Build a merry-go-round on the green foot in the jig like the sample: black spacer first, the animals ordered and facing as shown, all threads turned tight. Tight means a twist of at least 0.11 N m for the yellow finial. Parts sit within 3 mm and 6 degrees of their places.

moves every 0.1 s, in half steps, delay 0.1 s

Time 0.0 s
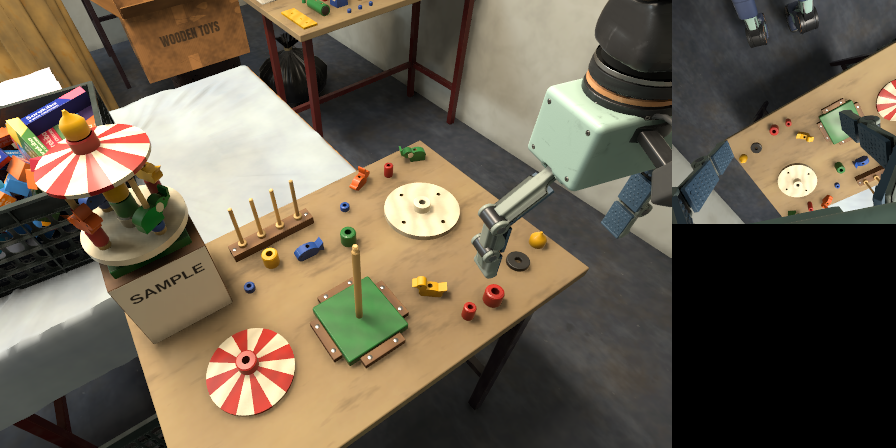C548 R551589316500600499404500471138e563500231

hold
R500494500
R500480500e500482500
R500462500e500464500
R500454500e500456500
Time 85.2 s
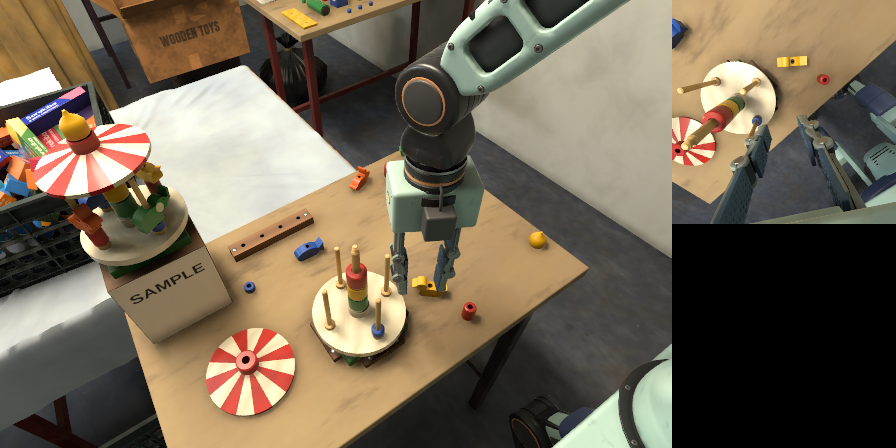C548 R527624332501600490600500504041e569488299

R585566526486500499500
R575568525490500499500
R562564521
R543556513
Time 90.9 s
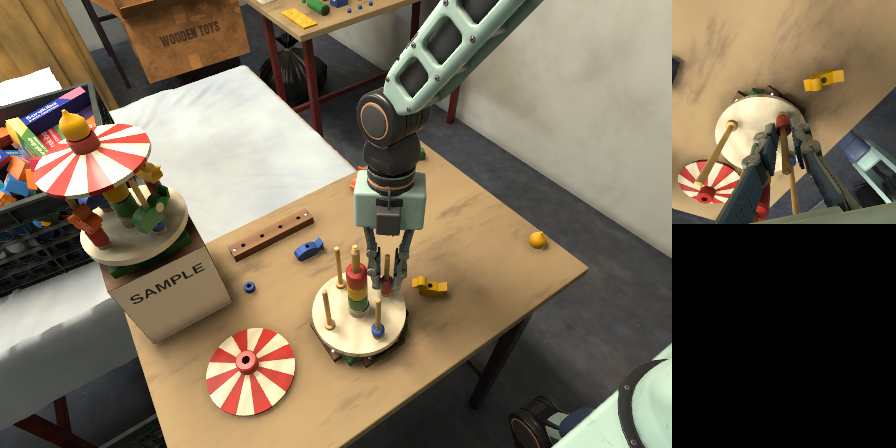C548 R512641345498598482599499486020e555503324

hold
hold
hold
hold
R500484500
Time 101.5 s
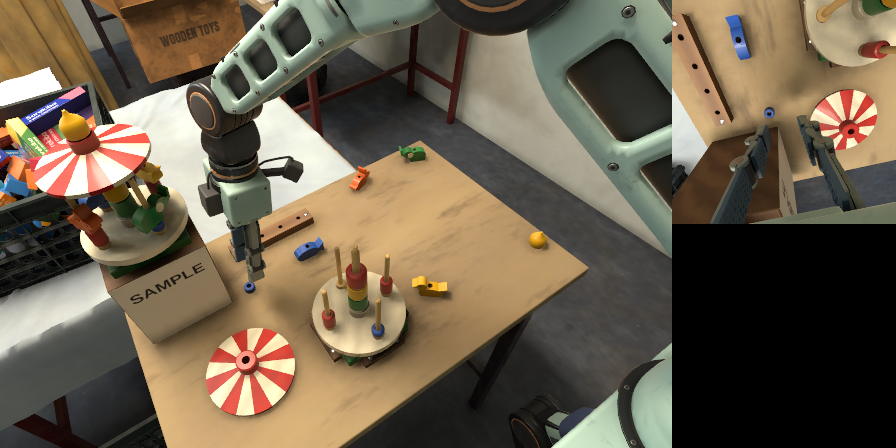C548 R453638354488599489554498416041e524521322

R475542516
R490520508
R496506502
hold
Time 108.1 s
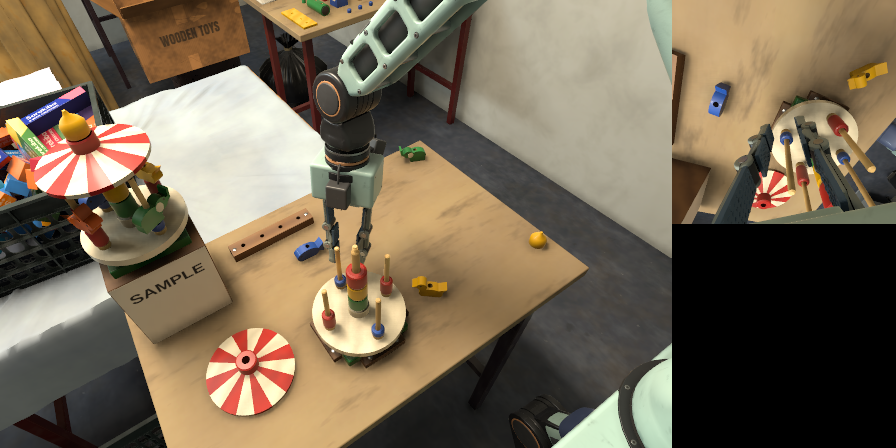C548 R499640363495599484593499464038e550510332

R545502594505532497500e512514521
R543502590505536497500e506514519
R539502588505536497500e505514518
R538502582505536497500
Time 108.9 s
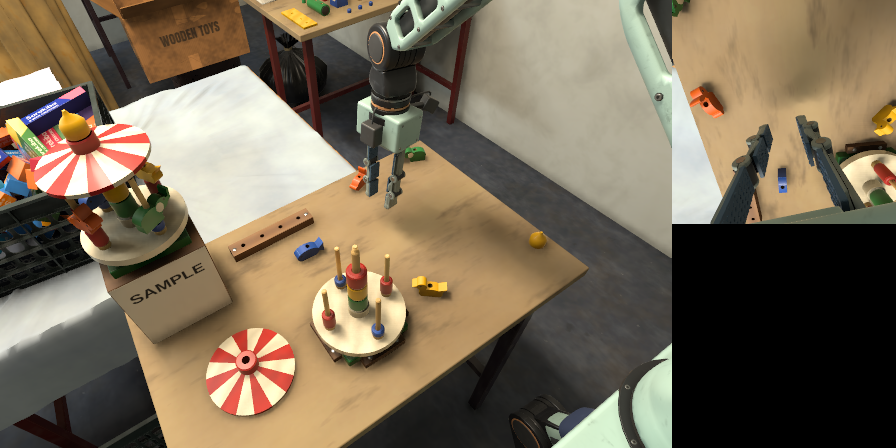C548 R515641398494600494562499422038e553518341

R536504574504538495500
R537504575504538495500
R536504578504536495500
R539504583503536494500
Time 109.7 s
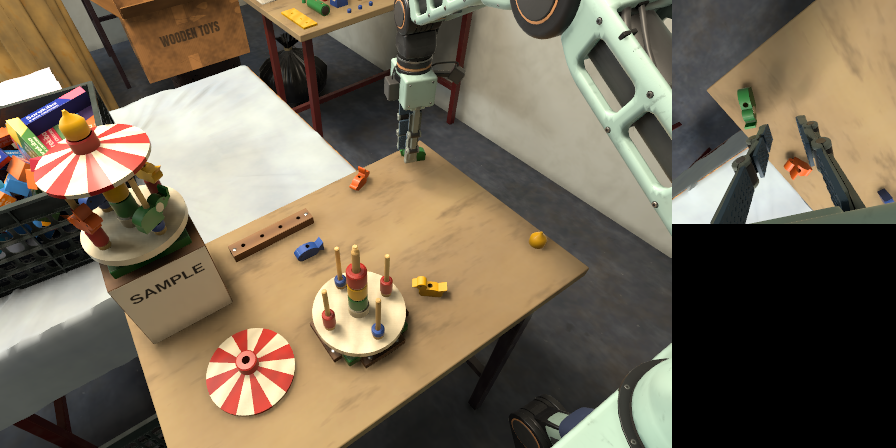C548 R532643434500600498515498401038e554540356

R528508562502508499500
R519506542
R509502520
hold
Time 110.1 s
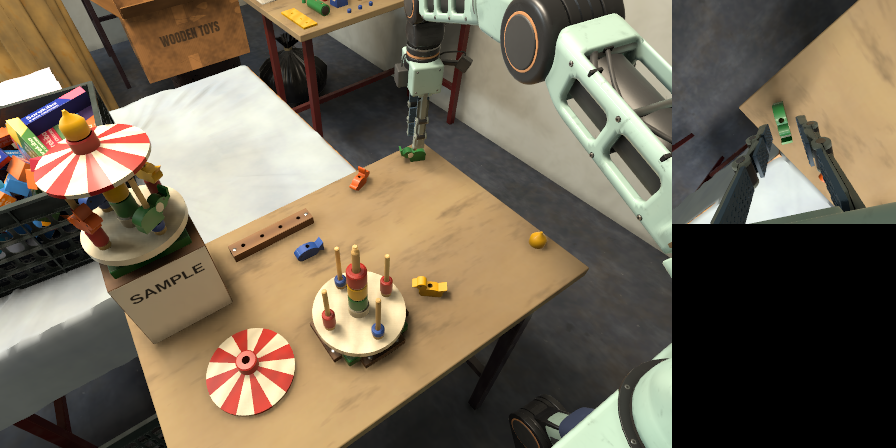C548 R537645444500600498512498401038e557553362

hold
hold
hold
R499512503
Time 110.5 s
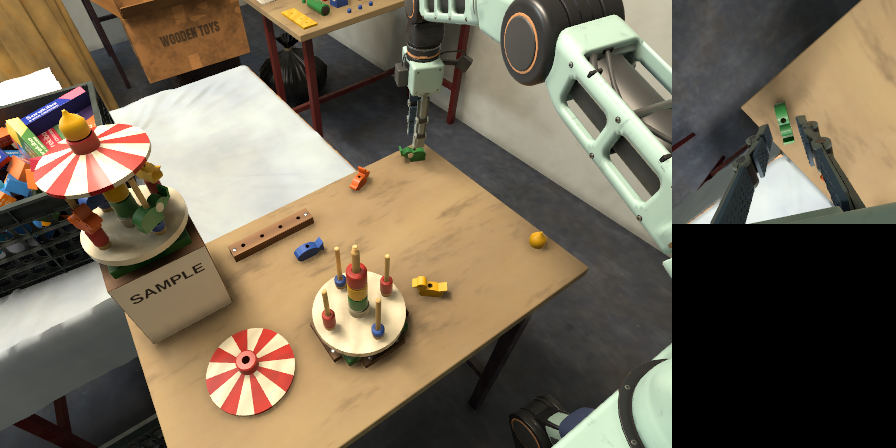C548 R537645444500600499512499401038e556553362

R499524503
R500538500
R500540500
R500536500
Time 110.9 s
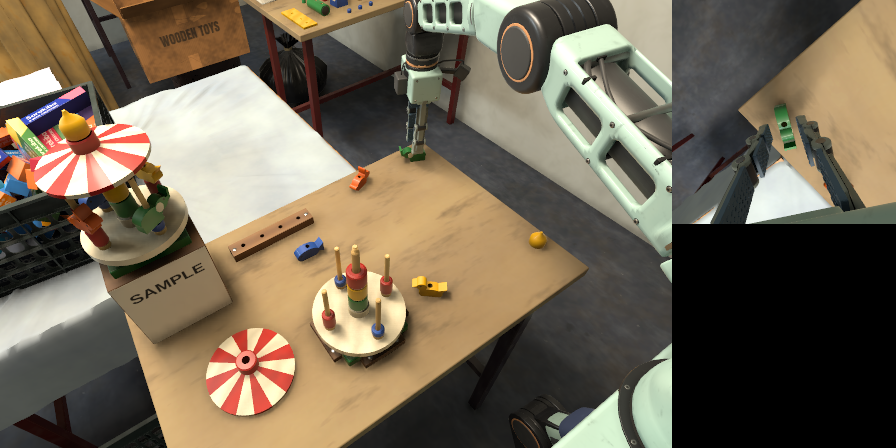C548 R537652444500600499512499401038e556557363

R500526500
R500516500
R500510500500502500473
hold
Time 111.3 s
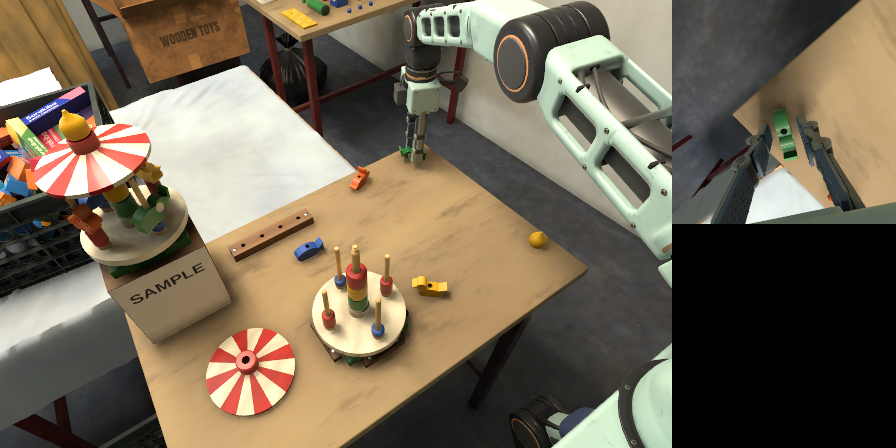C548 R536656444500600499511499401037e556559363

R500504500
R500502500
hold
hold
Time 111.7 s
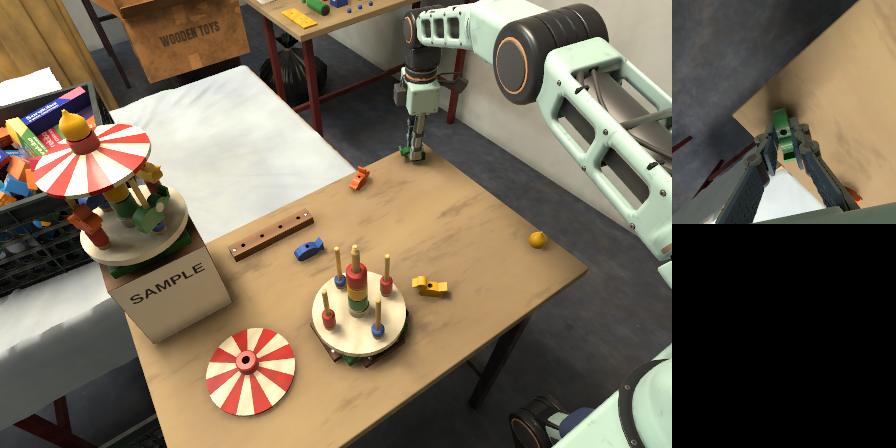C548 R536656444500600499511499401018e556560363

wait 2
R501486497
R498470492
R493454474500504500500
R486448450500512500500
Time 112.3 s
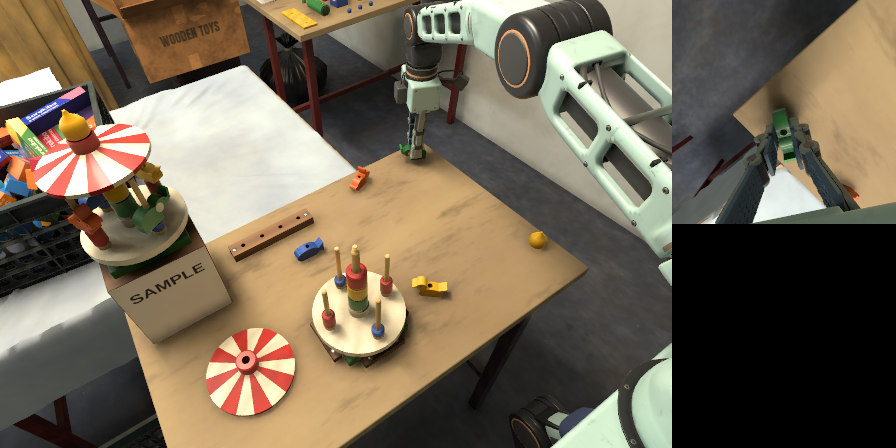C548 R536652443500600499511499401018e556552361

R480442427500526500500
R477442408499540498500e469386435
R474448400497554499500e465400428
R473454398497566499500
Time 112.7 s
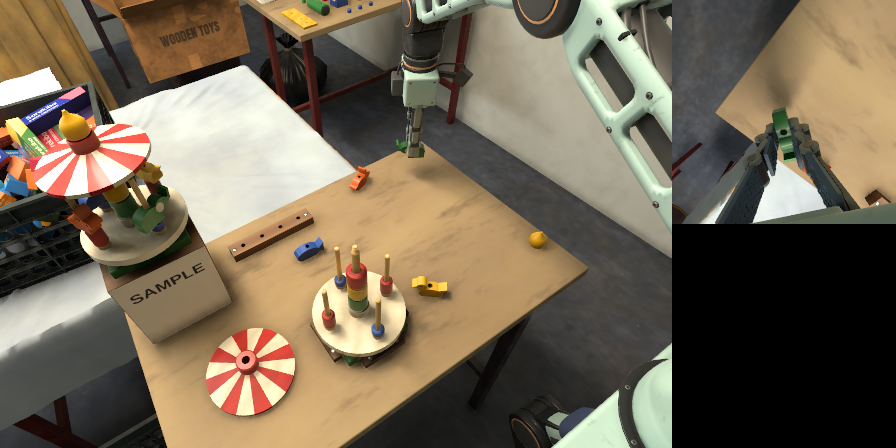C548 R532640426500600500487500401018e550527348

R476460403497572499500
R478464407497574499500
R478466411497576499500
R480470418497574499500
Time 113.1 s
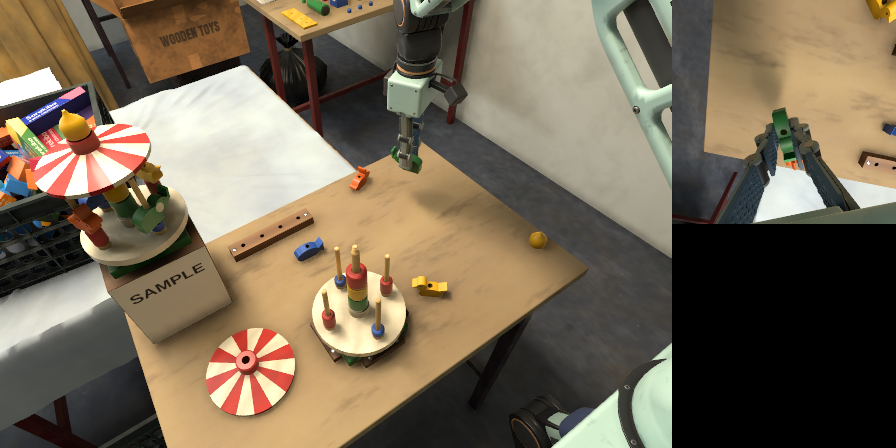C548 R527631406500600500438500421018e545512331

R480472422497574499500
R481474424498574501500
R480476422498574501500
R481476419497576499500
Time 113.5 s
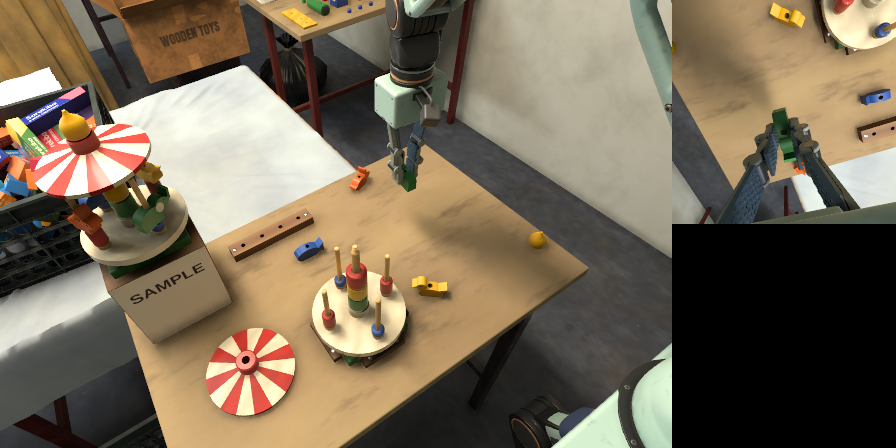C548 R523625388500600500406500466018e543503317

R480476422497574499500
R478476419497574499500
R480476415500574500500e502474428
R478478411500574500500
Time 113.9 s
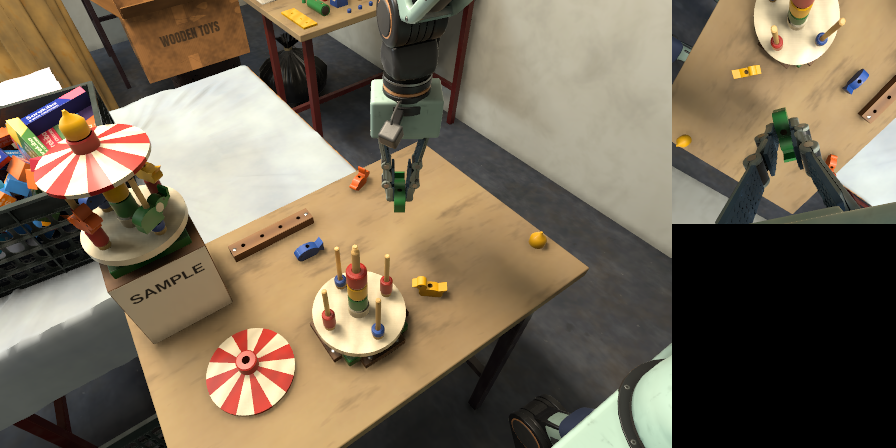C548 R518620371500600500402500521018e543497301

R475478402497572499500
R475478397497570499500
R472480392497564499500
R471486390498554501500
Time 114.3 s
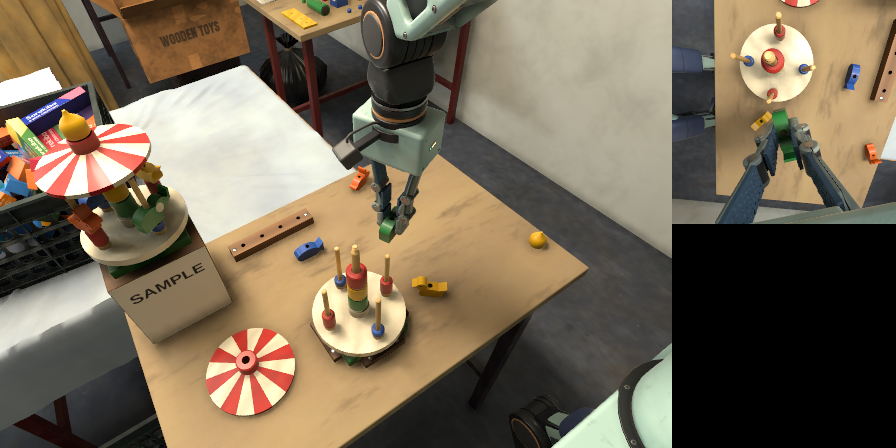C548 R513615349500600500427500568018e550491287

R475496402500538500500
R481504419499524498500
R484514442497514499500
R491520466
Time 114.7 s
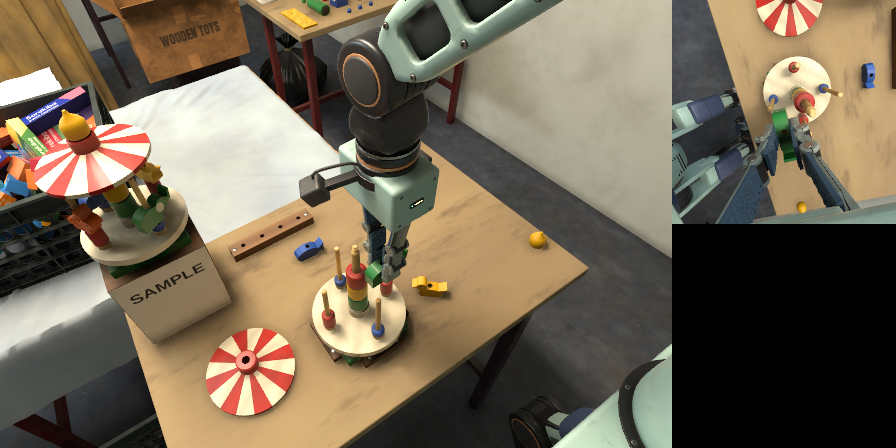C548 R509614330501600500446500584018e556489281

R495514487
hold
hold
hold
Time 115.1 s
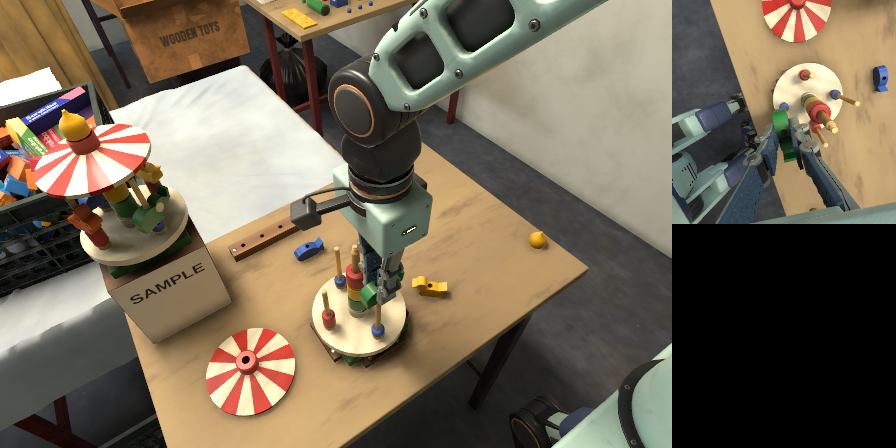C548 R508617327501600500447501585018e555489280

R501510502
R503522501500502500500
R500530500
R499534498
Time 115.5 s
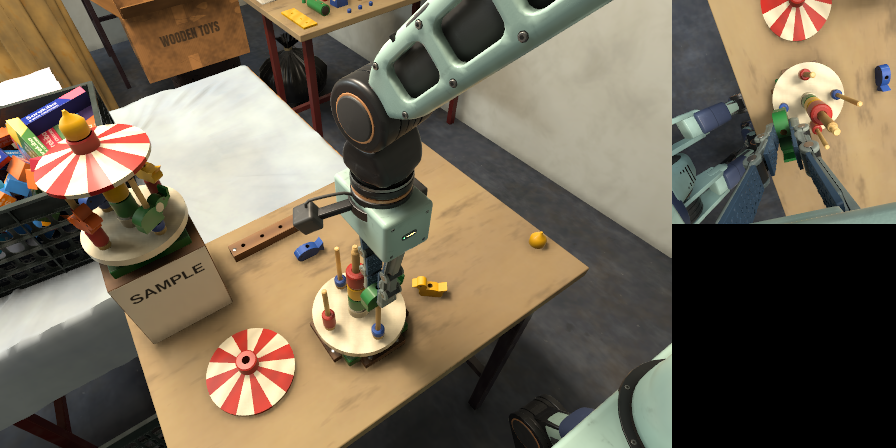C548 R508620327501600499448501585018e552490281

R500548500
R500562500
R500566500
R500558500
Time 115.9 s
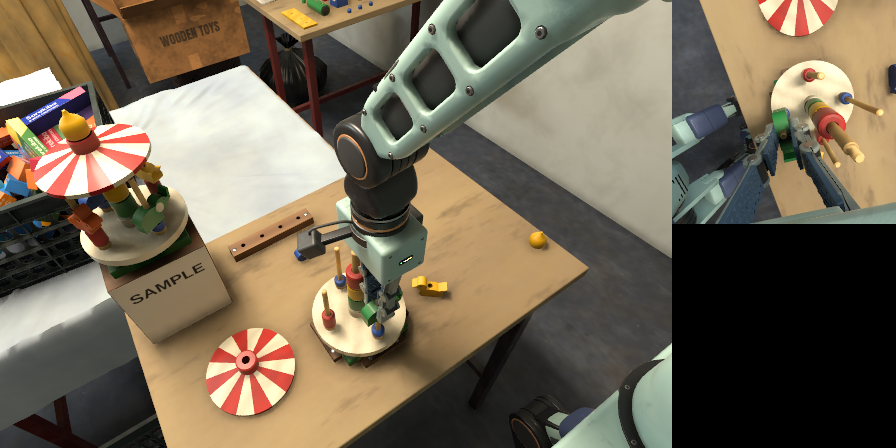C548 R508633327501600499448501585018e541494283

R502544499
R500526500
R500514500
R500508500501500502512
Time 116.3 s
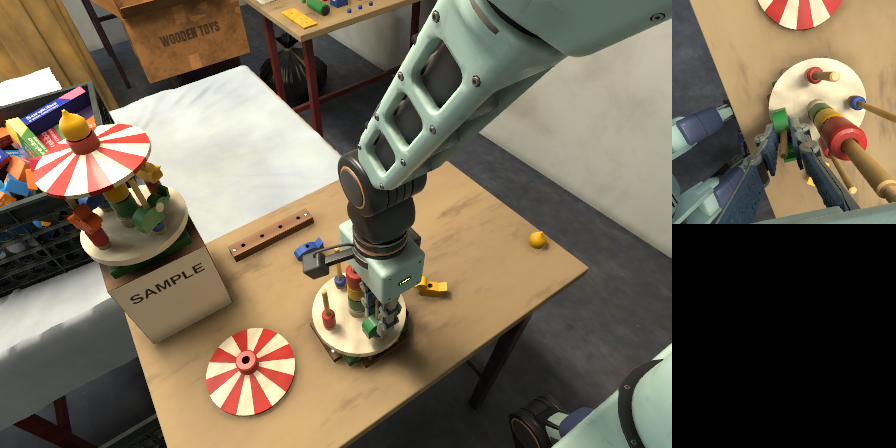C548 R508640327501600500448501585018e536497285

hold
R500500500500500500500
hold
hold
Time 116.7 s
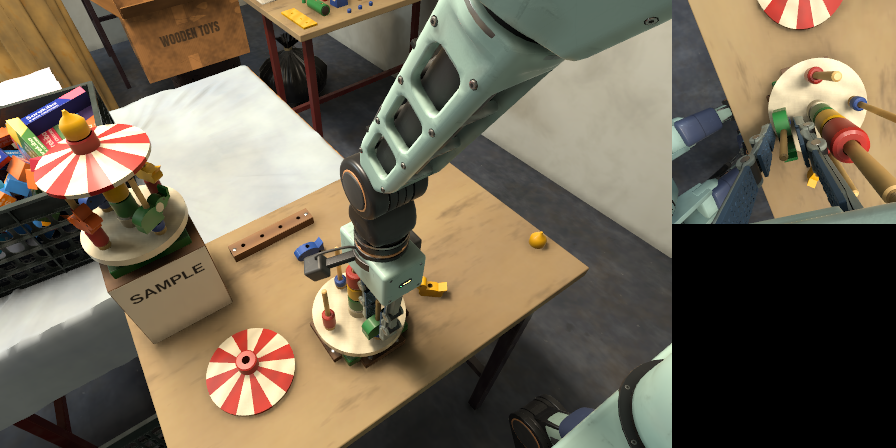C548 R508640327500600500448500585030e536497285

hold
R500484500
R500466500
R503448501500496500500
R508440502500492500500
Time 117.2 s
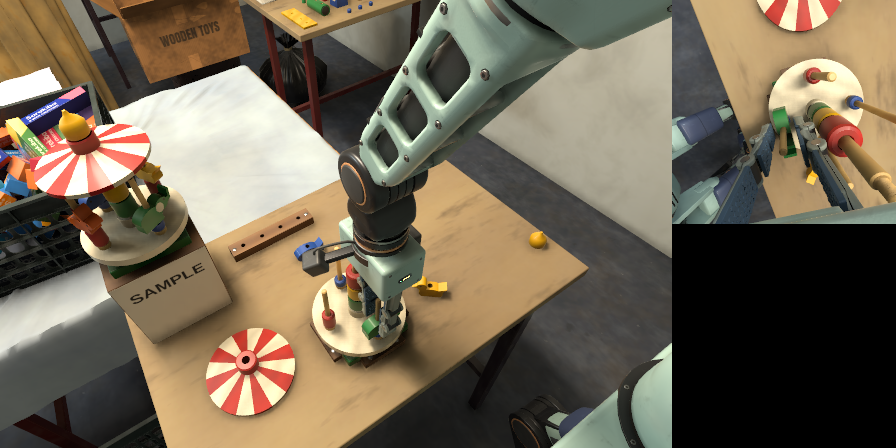C548 R508635327500600500447500585030e541494283

R518448508500478500500
R528462517500460500508
R535476526499444498500
R539484529499434498500
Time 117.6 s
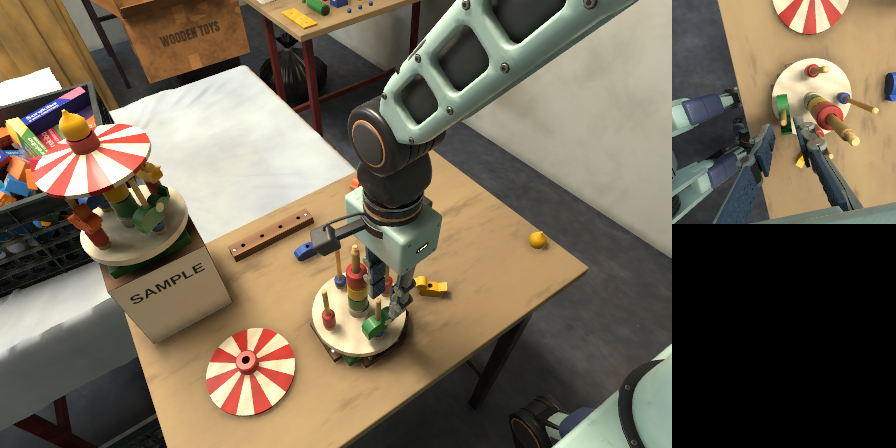C548 R512625329500600500430500571037e552490284

R536494528500428500500
R532498528500424500500
R529504527502424499500
R526506527502424499500
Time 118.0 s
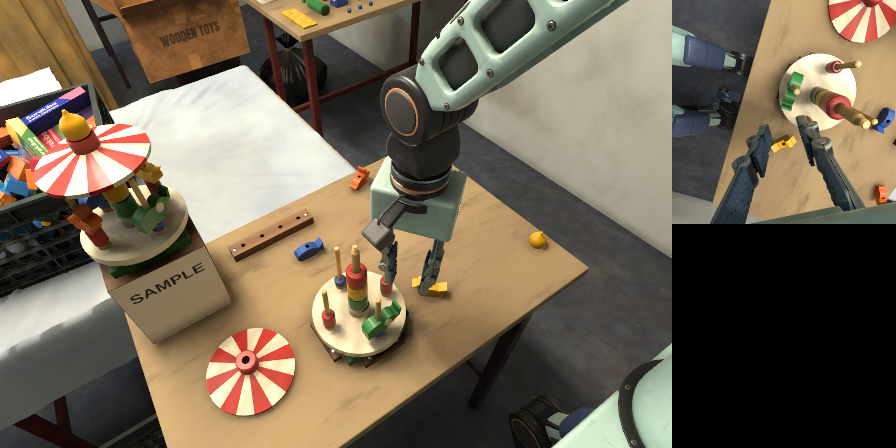C548 R520623336500600499403500525038e556489288

R527510524500422500500
R525512525500424500500
R522514524502424499500
R521516525502422499500
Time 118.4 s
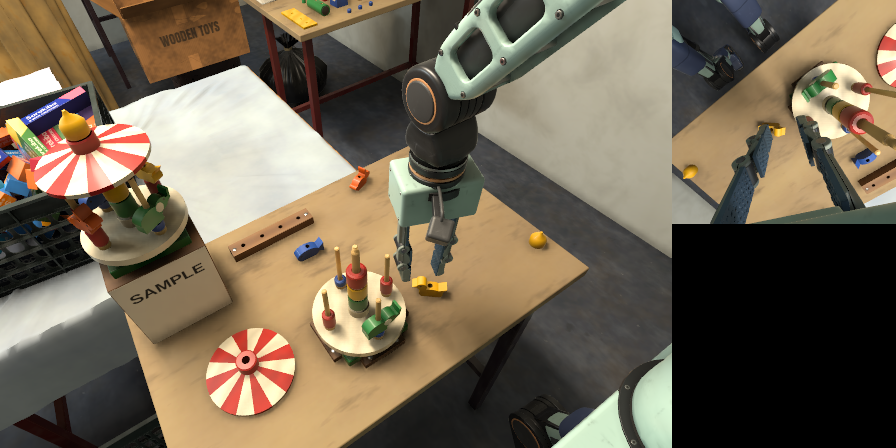C548 R525626341500600499405500469038e557490293

R520522523500424500500e486508524
R519526526500424500500
R516530525502426499500
R516536525502424499500
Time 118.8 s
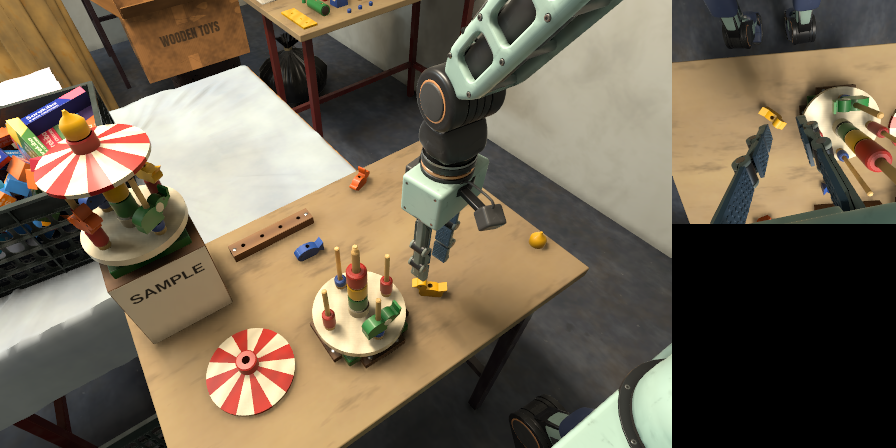C548 R529631346500600499437499423038e554492299

R510544522500432500500
R508548518500442500500
R505546513500462500500
R501538506500480500500
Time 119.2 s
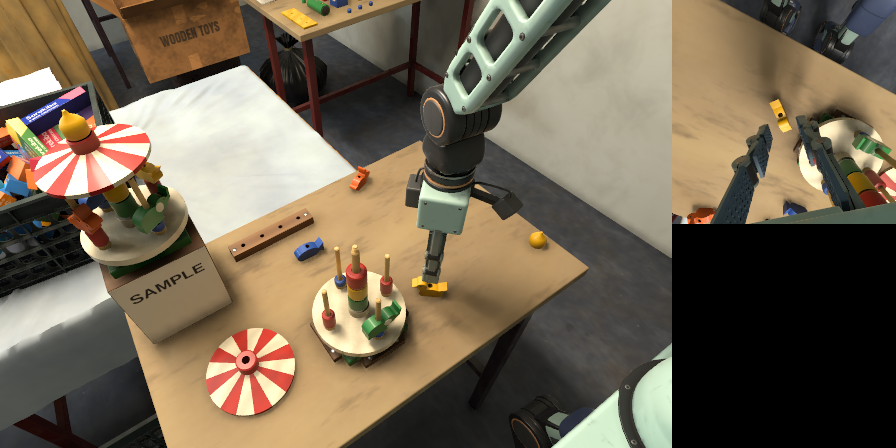C548 R532640351501600499478499402038e550496309

R499522503
hold
R500498500503500501500
hold
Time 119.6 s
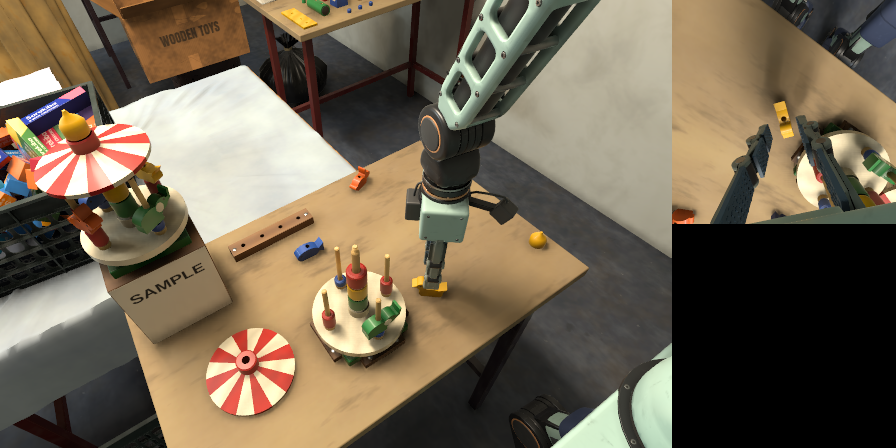C548 R532644351501600499484499401038e549498311

R500500500500500500500
hold
R500502500
R502510499
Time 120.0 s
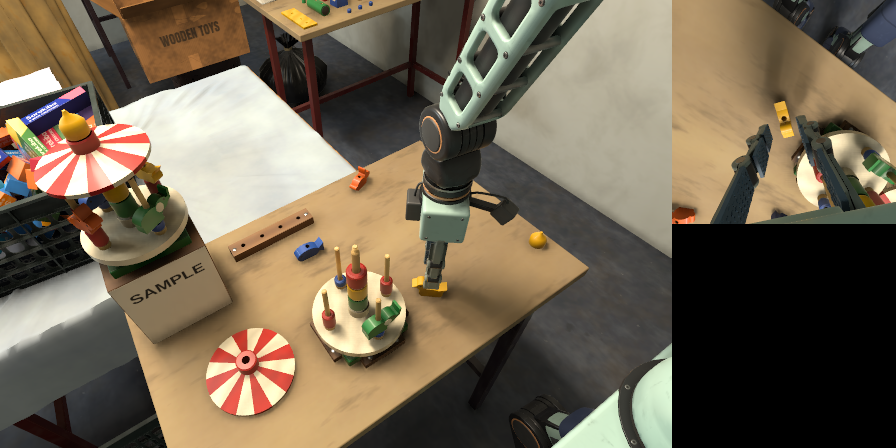C548 R532644351500600499484499401038e549498311

R502522499
R500536500
R500542500
R500534500500498500500
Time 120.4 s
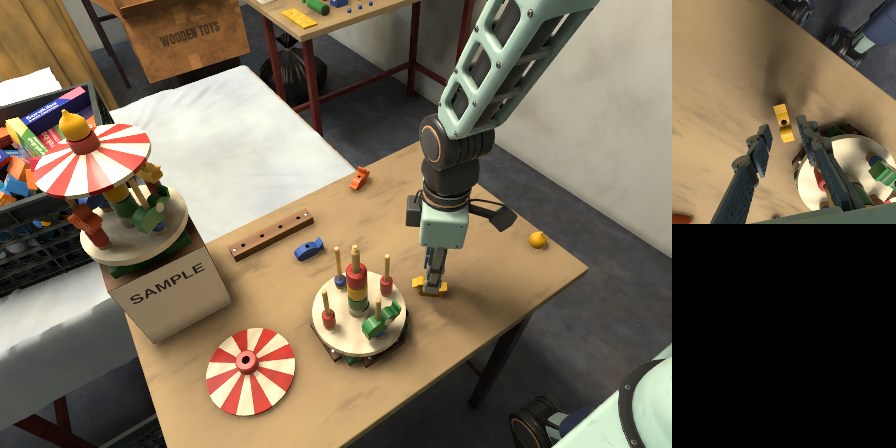C548 R532650351501600499484499401038e546502316

R500524500
R500516500
R500512500500500500473
hold
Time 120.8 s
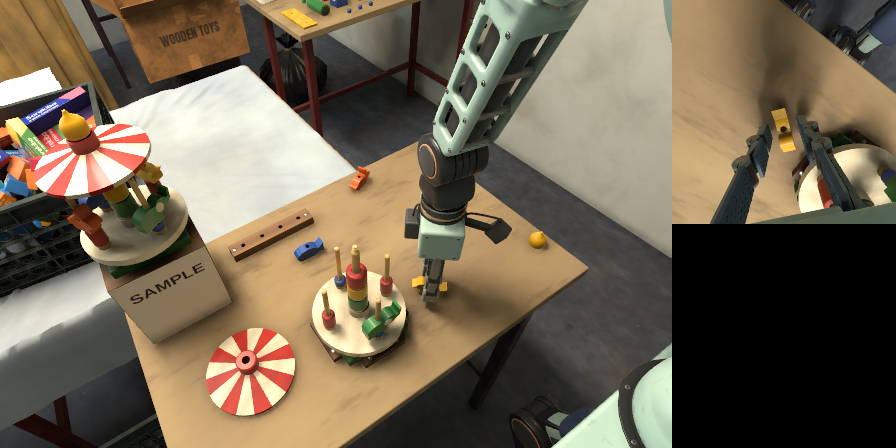C548 R532655351501600499485499401038e545504320

R500502500
hold
hold
hold
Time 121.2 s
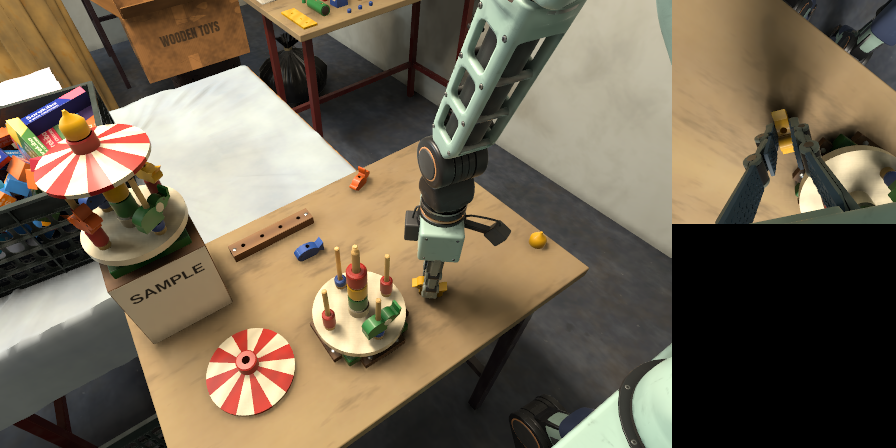C548 R532656351501600499485499401018e545504320

hold
R500484500
R498466501500504500490
R493440499500516500500
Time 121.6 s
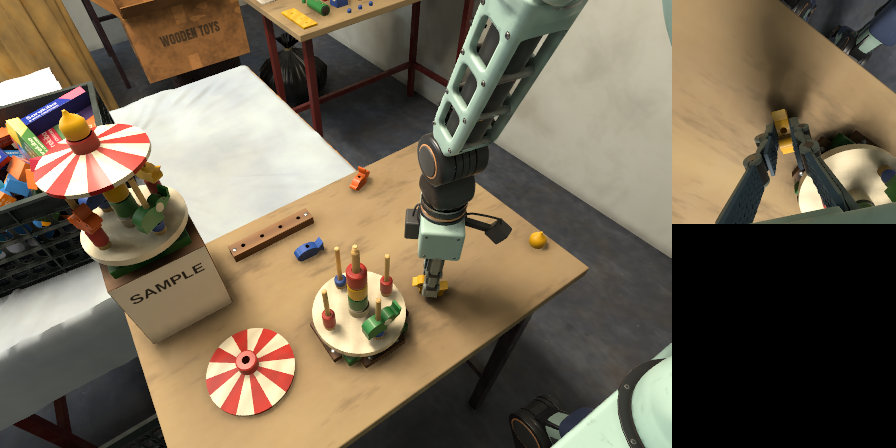C548 R532652351500600499484499401018e546502317

R486420496500532500500
R477410496500550500500
R466408496498566501500
R454410496498574501500
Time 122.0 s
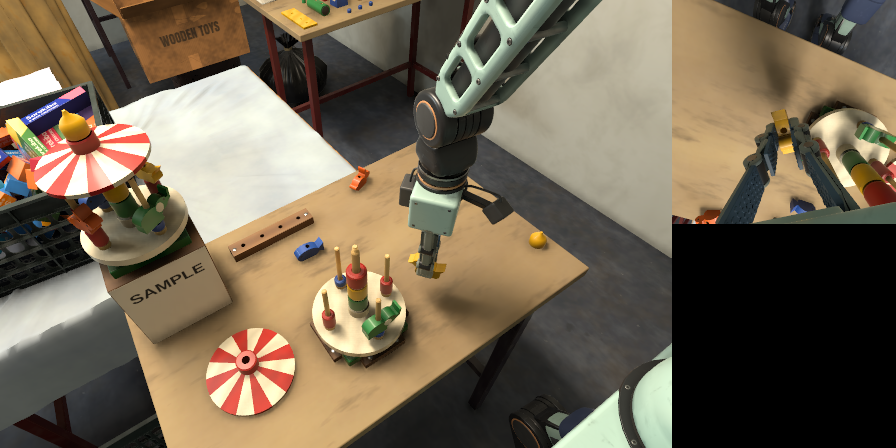C548 R527634350500600499451499413018e551494302

R445416496499574498500
R443430492499560498500
R445444487500544500500
R456466483500528500500
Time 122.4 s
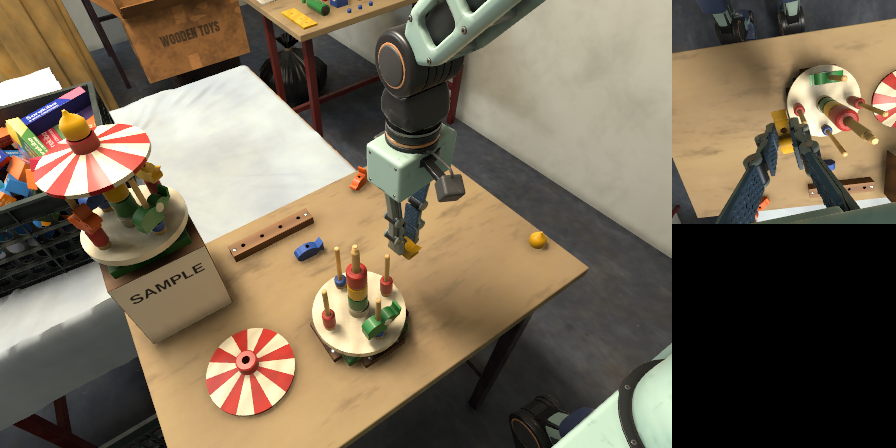C548 R515618349500600499418500443018e553491293

R473488481500512500500
R489500488
R497502495
R500502500498500501500
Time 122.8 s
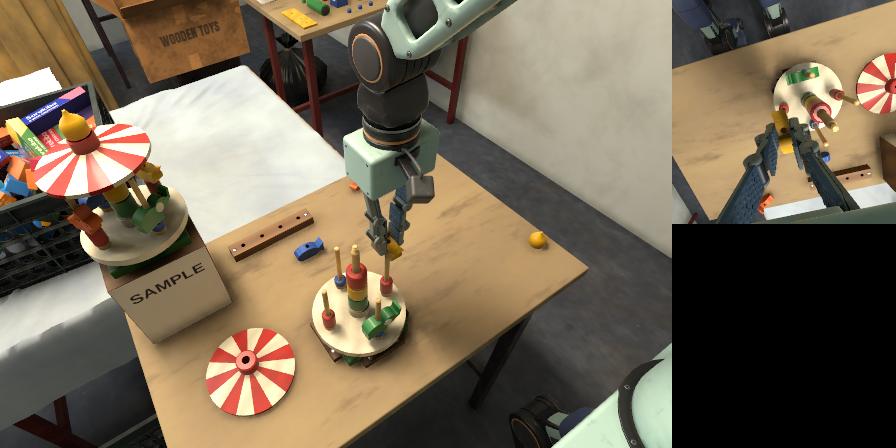C548 R512616346500600500415500447018e553491292

hold
hold
R500508500
R500518500502500499500
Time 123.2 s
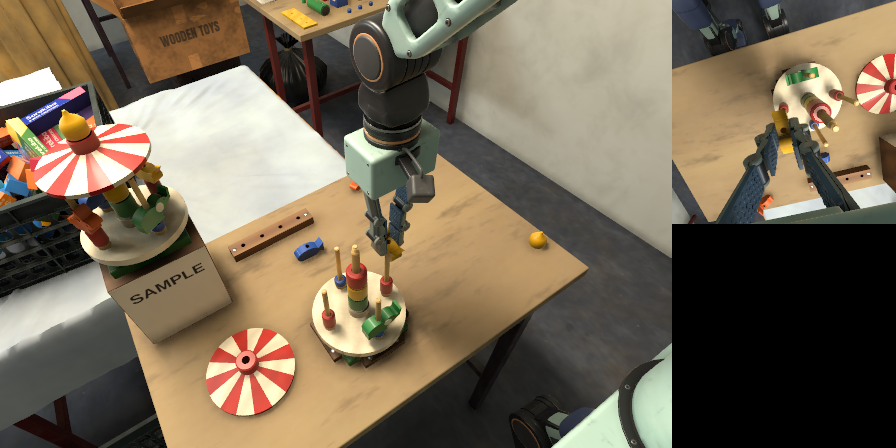C548 R512617346500600499415500447018e553491292

R500526500e479508500
R499528498
R500540500
R500550500
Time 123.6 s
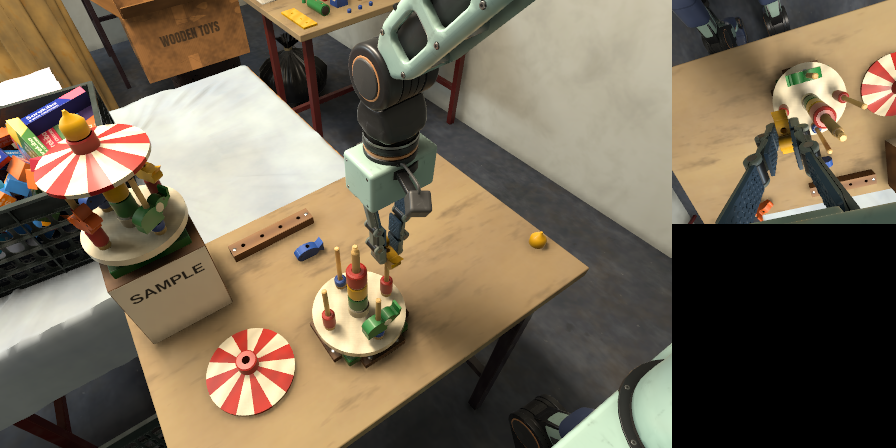C548 R512624346501600499415500447018e548493294

R500552500
R500546500
R500534500
R500522500
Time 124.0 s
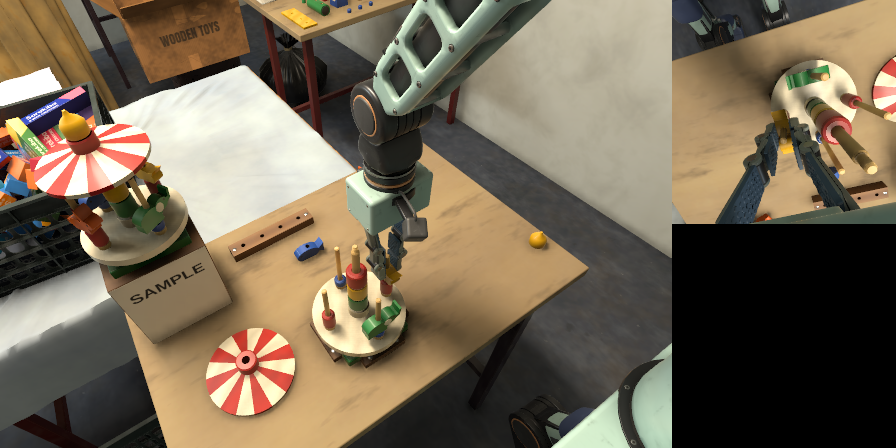C548 R512634346501600499415500447018e542497298

R500510500
R500506500500500500512
hold
hold
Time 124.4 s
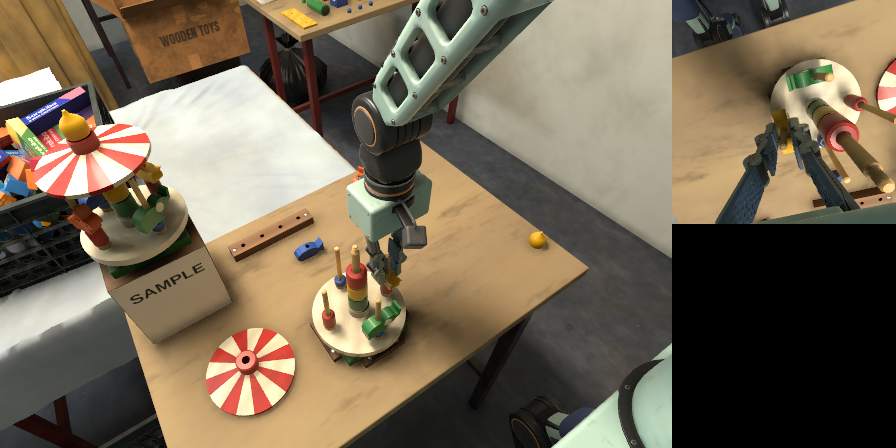C548 R512636346501600499415500447025e541497298

hold
hold
hold
R500482500
R500464500
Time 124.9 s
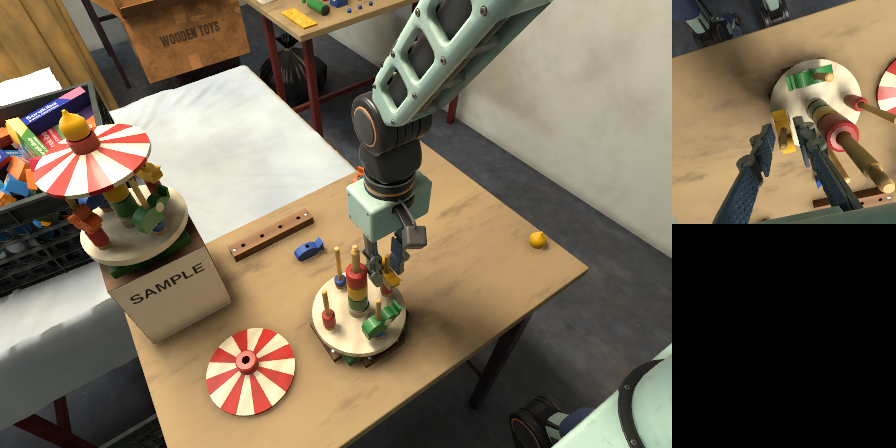C548 R512633346501600499415500447030e542497298

R499452503
R499450510500498500500
R497460531498492501500
R495478557498482501508
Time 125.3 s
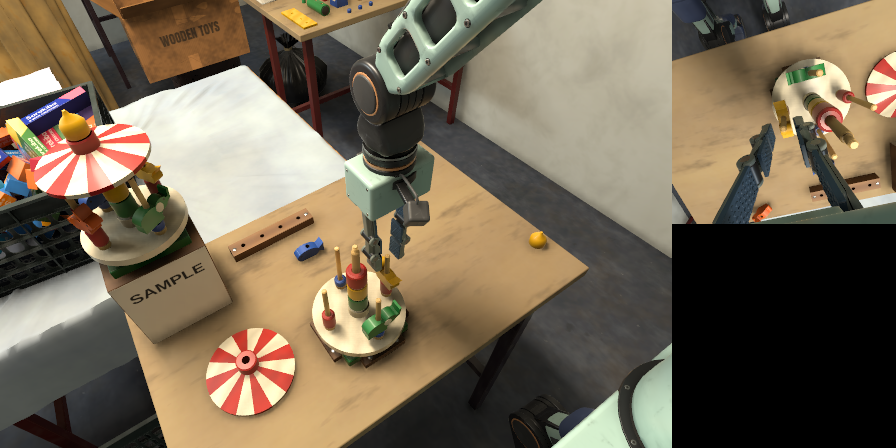C548 R511624351500600499417499444030e547494296

R492494584500462500500
R491506599500442500500
R490514602500430500500
R490520594502422499500
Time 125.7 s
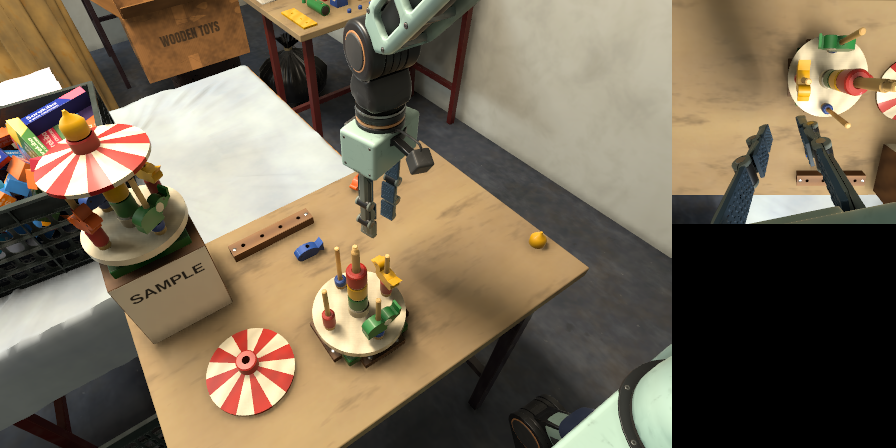C548 R509625369500600498443499418038e542500309

R491520583503422501500
R492520577501422502500e494536560
R493520575501422502500e495538557
R491522574503422501500
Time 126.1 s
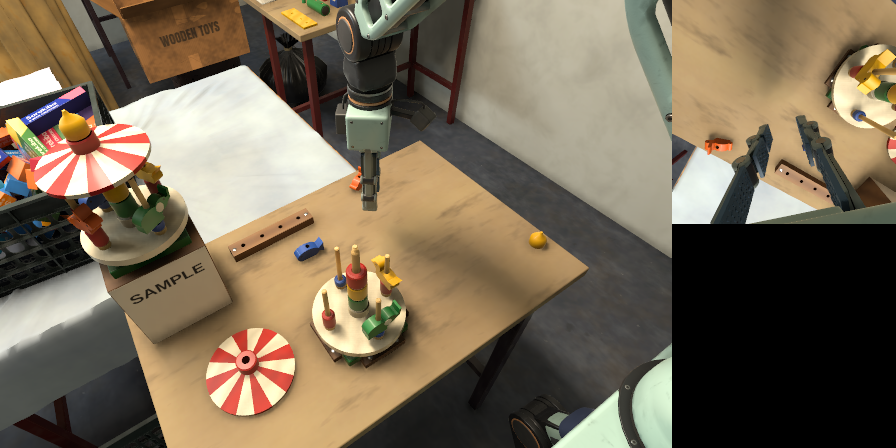C548 R507629386500600498499498400038e540509323

R491524576503422501500
R493526582501422502500
R492530589501422502500
R491534596501424502500
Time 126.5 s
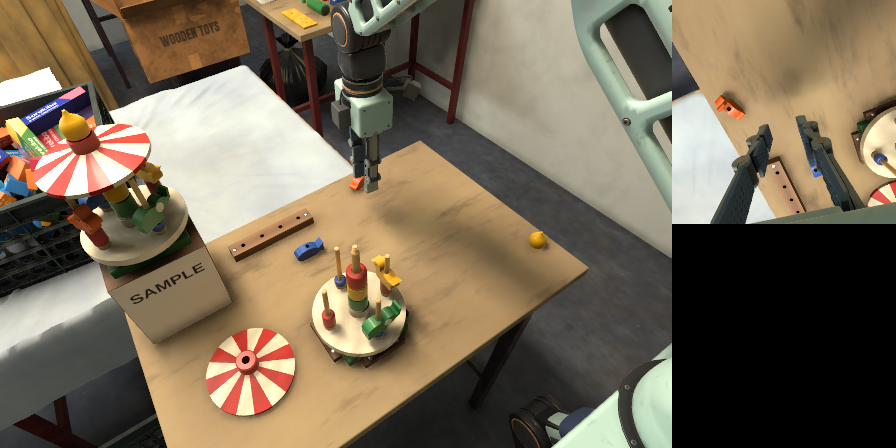C548 R505636406500600498560498420038e541521338

R491534592501440502500
R492534584503458501500
R493528566503474501500
R495522544
